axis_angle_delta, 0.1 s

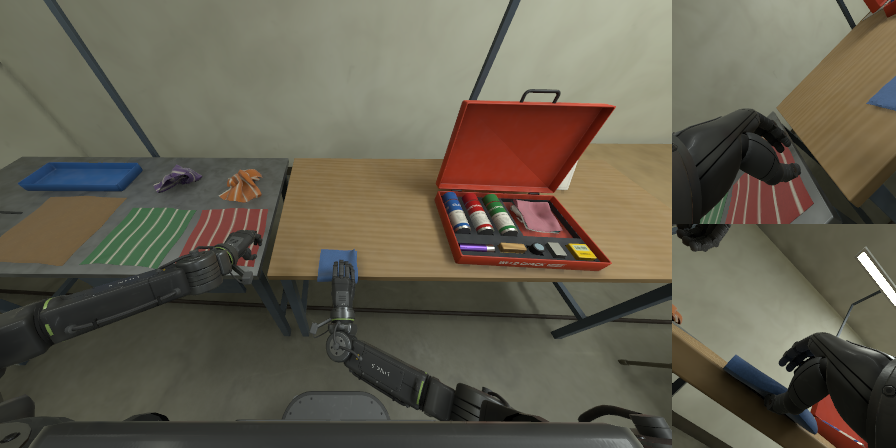R 468 -4 30, 91 0 -42, 42 0 91, 42, tips 13 12 104, 18 66 105, 3 67 105, -10 67 102, -23 68 92. L 495 229 107, 33 -6 -94, -93 17 -34, 24, tips 13 -21 105, 17 -58 105, 4 -58 105, -10 -58 102, -23 -60 92. Base. Head 0 49. Camera 131 2 635, 66 0 -75, 0 -100 0

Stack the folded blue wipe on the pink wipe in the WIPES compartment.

right position: -0.2 0.0 -0.4; gripper: 3.4; thumb: 0.0 0.4 0.0; index: 0.0 -0.4 0.0; middle: 0.0 -0.5 0.0; ring: 0.0 -0.5 0.0; little: 0.0 -0.4 0.0
left position: 0.0 0.0 0.0; gripper: 2.4; thumb: 0.0 0.0 0.0; index: 0.0 0.0 0.0; middle: 0.0 0.0 0.0; ring: 0.0 0.0 0.0; little: 0.0 0.0 0.0
base: 0.0 0.0 0.0
head: 0.1 -0.1
